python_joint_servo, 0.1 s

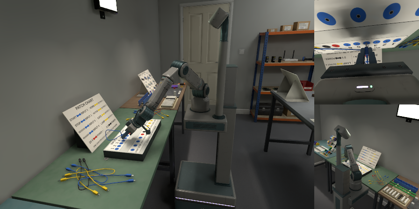R joints -68 51 -11 85 -58 36 108, 506 513 83, 70 1 -71, 0 100 1, 11. Torso joints 520. Base. Camera 34 1477 639, 24 -92 -32, -97 -24 -5
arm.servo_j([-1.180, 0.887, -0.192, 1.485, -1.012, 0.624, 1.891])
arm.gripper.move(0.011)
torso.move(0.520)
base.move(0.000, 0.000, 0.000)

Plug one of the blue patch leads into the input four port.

arm.servo_j([-1.174, 0.901, -0.187, 1.475, -1.004, 0.623, 1.881])
arm.gripper.move(0.007)
